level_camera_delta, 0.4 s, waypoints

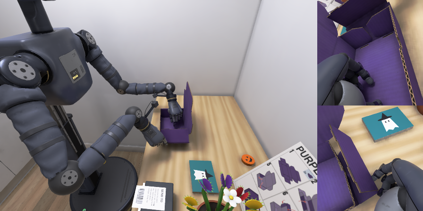R -17 587 545, 15 83 53, 64 33 -70, 48, tips 15 5 124, 15 91 125, 7 44 74, -10 40 66, -21 39 60. L 64 640 719, 0 100 -9, -28 9 95, 18, tips 15 -24 125, 16 -69 125, 7 -43 74, -10 -40 66, -22 -39 59. Base. Camera 660, -2 57 82, 100 4 0

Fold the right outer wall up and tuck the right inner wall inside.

R518489523525484518501t500499500i501499500m500499499r500500500l500500499 L500515503499500500504t494504500i500500500m500500500r500500500l500500500 B500500500
